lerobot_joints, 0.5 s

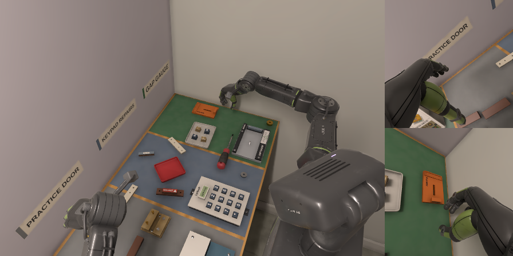R joints 102 89 -104 80 74 -54 18, 444 -653 955, -4 -9 -100, 91 -41 0, 34, tips 15 23 125, 24 72 126, 6 71 125, -10 40 66, -21 39 60. L joints 93 36 -68 104 64 -96 61, 526 129 1100, 0 0 -100, -100 0 0, 96, tips 15 12 123, 21 -106 124, 4 -106 125, -13 -107 122, -28 -104 102. Torso joints 404. Base. Camera 149 303 1803, 32 -62 -71, -89 -46 0
{"right_j1.pos": 101.9, "right_j2.pos": 89.3, "right_j3.pos": -103.8, "right_j4.pos": 79.6, "right_j5.pos": 74.4, "right_j6.pos": -54.0, "right_j7.pos": 18.0, "right_grip.pos": 35, "right_thumb_x.pos": 14.8, "right_thumb_y.pos": 22.5, "right_thumb_z.pos": 124.5, "right_index_x.pos": 24.0, "right_index_y.pos": 71.7, "right_index_z.pos": 125.5, "right_middle_x.pos": 6.0, "right_middle_y.pos": 70.9, "right_middle_z.pos": 125.2, "right_ring_x.pos": -10.1, "right_ring_y.pos": 40.5, "right_ring_z.pos": 66.1, "right_little_x.pos": -21.4, "right_little_y.pos": 38.6, "right_little_z.pos": 59.8, "left_j1.pos": 92.7, "left_j2.pos": 36.2, "left_j3.pos": -68.0, "left_j4.pos": 103.5, "left_j5.pos": 63.7, "left_j6.pos": -96.1, "left_j7.pos": 60.6, "left_grip.pos": 100, "left_thumb_x.pos": 15.1, "left_thumb_y.pos": 12.0, "left_thumb_z.pos": 123.1, "left_index_x.pos": 21.1, "left_index_y.pos": -105.6, "left_index_z.pos": 124.2, "left_middle_x.pos": 4.0, "left_middle_y.pos": -106.2, "left_middle_z.pos": 125.3, "left_ring_x.pos": -12.5, "left_ring_y.pos": -106.9, "left_ring_z.pos": 121.5, "left_little_x.pos": -28.1, "left_little_y.pos": -104.4, "left_little_z.pos": 102.2, "t1.pos": 403.8, "forward.pos": 0.0, "left.pos": 0.0, "turn_left.pos": 0.0}

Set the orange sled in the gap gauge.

{"right_j1.pos": 93.9, "right_j2.pos": 73.7, "right_j3.pos": -107.2, "right_j4.pos": 50.7, "right_j5.pos": 114.1, "right_j6.pos": -44.8, "right_j7.pos": -37.0, "right_grip.pos": 33, "right_thumb_x.pos": 14.8, "right_thumb_y.pos": 22.9, "right_thumb_z.pos": 124.1, "right_index_x.pos": 24.0, "right_index_y.pos": 70.6, "right_index_z.pos": 125.5, "right_middle_x.pos": 6.0, "right_middle_y.pos": 69.9, "right_middle_z.pos": 125.2, "right_ring_x.pos": -10.2, "right_ring_y.pos": 40.2, "right_ring_z.pos": 65.7, "right_little_x.pos": -21.4, "right_little_y.pos": 38.6, "right_little_z.pos": 59.0, "left_j1.pos": 92.7, "left_j2.pos": 36.3, "left_j3.pos": -68.0, "left_j4.pos": 103.7, "left_j5.pos": 63.7, "left_j6.pos": -96.2, "left_j7.pos": 60.7, "left_grip.pos": 100, "left_thumb_x.pos": 15.1, "left_thumb_y.pos": 12.0, "left_thumb_z.pos": 123.1, "left_index_x.pos": 21.1, "left_index_y.pos": -105.6, "left_index_z.pos": 124.2, "left_middle_x.pos": 4.0, "left_middle_y.pos": -106.2, "left_middle_z.pos": 125.3, "left_ring_x.pos": -12.5, "left_ring_y.pos": -106.9, "left_ring_z.pos": 121.5, "left_little_x.pos": -28.1, "left_little_y.pos": -104.4, "left_little_z.pos": 102.2, "t1.pos": 403.9, "forward.pos": 0.0, "left.pos": 0.0, "turn_left.pos": 0.0}
